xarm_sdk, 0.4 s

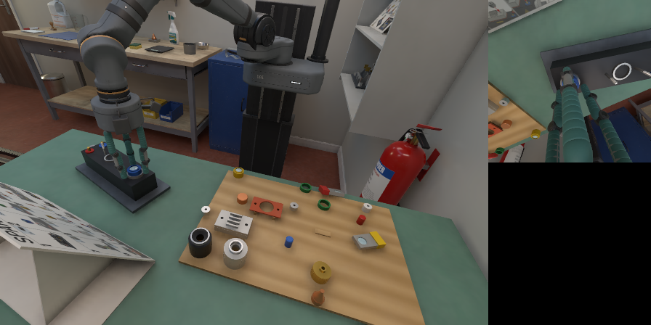R 598 -270 93, 1 0 -100, 21 -98 0, 47. Base. Camera 1008 124 507, -78 -16 -60, -26 96 8
arm.set_servo_cartesian([598.2, -269.7, 93.5, -180.0, -0.3, 12.4])
arm.set_gripper_position(315)
base.move(0.0, 0.0, 0.0)

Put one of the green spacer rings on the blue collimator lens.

arm.set_servo_cartesian([593.0, -244.2, 138.8, -180.0, -0.4, 12.4])
arm.set_gripper_position(450)
base.move(0.0, -0.2, 0.0)
